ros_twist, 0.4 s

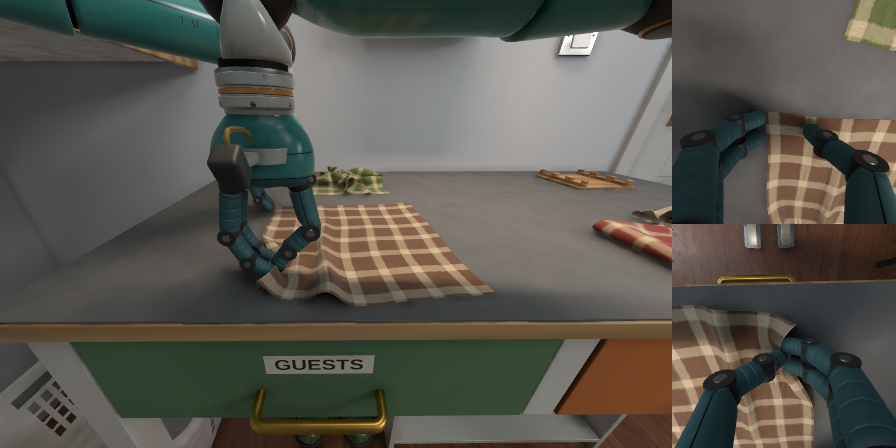R 413 67 198, 0 2 -100, -4 100 2, 0, tips 0 -4 142, 12 5 145, -12 6 145. L 613 98 196, 1 1 -100, 9 -100 -1, 38, tips 0 28 146, 12 -27 147, -12 -27 146. Base. Head 0 25. Camera 191 0 345, 91 0 -42, 0 -100 0

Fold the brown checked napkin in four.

right_twist: {linear: {x: 0.000, y: 0.000, z: 0.000}, angular: {x: 0.00, y: 0.00, z: 0.00}}
right_gripper: {position: 0.000}
right_thumb: {thumb_x: 0.000, thumb_y: 0.000, thumb_z: 0.000}
right_index: {index_x: 0.000, index_y: 0.000, index_z: 0.000}
right_middle: {middle_x: 0.000, middle_y: 0.000, middle_z: 0.000}
left_twist: {linear: {x: 0.001, y: -0.005, z: -0.008}, angular: {x: -0.01, y: 0.02, z: 0.02}}
left_gripper: {position: 0.035}
left_thumb: {thumb_x: 0.000, thumb_y: -0.004, thumb_z: 0.000}
left_index: {index_x: 0.000, index_y: 0.005, index_z: 0.000}
left_middle: {middle_x: 0.000, middle_y: 0.003, middle_z: 0.000}
cmd_vel: {linear: {x: 0.000, y: 0.000}, angular: {z: 0.000}}
head: {pan: 0.00, tilt: 0.00}
